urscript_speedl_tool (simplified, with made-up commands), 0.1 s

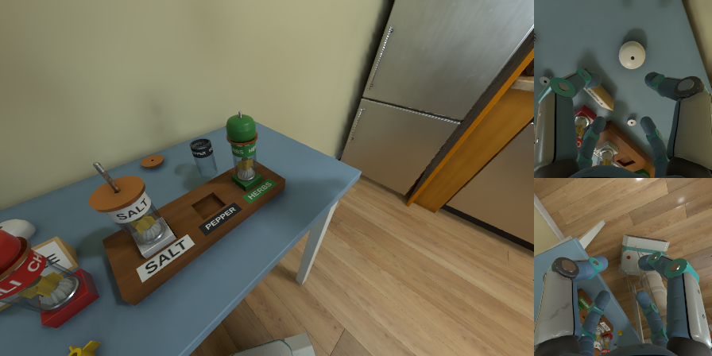R 355 5 222, 0 100 -1, -40 -1 -91, 49, tips 0 -31 123, 32 0 123, 0 31 123, -32 0 123. L -446 161 161, 0 100 0, -81 0 58, 67, tips 0 40 123, 40 0 123, 0 -40 123, -40 0 123. Base. Head -13 42. Camera 1130, 0 67 74, 100 0 0

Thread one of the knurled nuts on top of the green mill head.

right: speedl(in_tool([0.000, 0.000, 0.000, 0.00, 0.00, 0.00]), a=5)
right: rq_move(154)
right: set_thumb([0.000, 0.000, 0.000])
right: set_index([0.000, 0.000, 0.000])
right: set_middle([0.000, 0.000, 0.000])
right: set_ring([0.000, 0.000, 0.000])
left: speedl(in_tool([0.172, 0.139, 0.074, 0.01, 0.00, -0.50]), a=5)
left: rq_move(119)
left: set_thumb([0.000, 0.000, 0.000])
left: set_index([0.000, 0.000, 0.000])
left: set_middle([0.000, 0.000, 0.000])
left: set_ring([0.000, 0.000, 0.000])
set_base([0.000, 0.000, 0.00])
set_head([0.00, 0.00])
